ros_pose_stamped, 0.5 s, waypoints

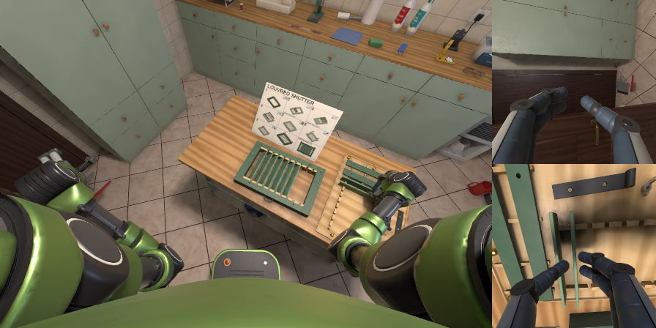R 441 -603 88, 1 0 -100, -89 46 -1, 13, tips 0 -16 145, 12 15 146, -12 15 147. L 391 588 423, 64 72 -26, -20 -17 -96, 20, tips 0 19 146, 12 -18 147, -12 -18 147. Base. Camera 99 0 931, 49 1 -87, 2 -100 0
right_pose: {position: {x: 0.4407, y: -0.6033, z: 0.0880}, orientation: {x: -0.518, y: 0.855, z: -0.001, w: 0.006}}
right_gripper: {position: 0.0134}
right_thumb: {thumb_x: 0.0000, thumb_y: -0.0157, thumb_z: 0.1452}
right_index: {index_x: 0.0115, index_y: 0.0147, index_z: 0.1464}
right_middle: {middle_x: -0.0115, middle_y: 0.0148, middle_z: 0.1469}
left_pose: {position: {x: 0.3913, y: 0.5882, z: 0.4226}, orientation: {x: -0.735, y: 0.298, z: -0.205, w: 0.573}}
left_gripper: {position: 0.0201}
left_thumb: {thumb_x: 0.0000, thumb_y: 0.0189, thumb_z: 0.1457}
left_index: {index_x: 0.0115, index_y: -0.0183, index_z: 0.1471}
left_middle: {middle_x: -0.0115, middle_y: -0.0183, middle_z: 0.1471}
base: {forward: 0.0000, left: 0.0000, turn_left: 0.000}

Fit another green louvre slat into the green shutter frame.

right_pose: {position: {x: 0.4389, y: -0.6066, z: 0.0525}, orientation: {x: -0.507, y: 0.862, z: 0.000, w: 0.000}}
right_gripper: {position: 0.0132}
right_thumb: {thumb_x: 0.0000, thumb_y: -0.0153, thumb_z: 0.1453}
right_index: {index_x: 0.0115, index_y: 0.0146, index_z: 0.1463}
right_middle: {middle_x: -0.0115, middle_y: 0.0149, middle_z: 0.1468}
left_pose: {position: {x: 0.3911, y: 0.5886, z: 0.4224}, orientation: {x: -0.736, y: 0.298, z: -0.205, w: 0.573}}
left_gripper: {position: 0.0200}
left_thumb: {thumb_x: 0.0000, thumb_y: 0.0188, thumb_z: 0.1457}
left_index: {index_x: 0.0115, index_y: -0.0182, index_z: 0.1471}
left_middle: {middle_x: -0.0115, middle_y: -0.0182, middle_z: 0.1471}
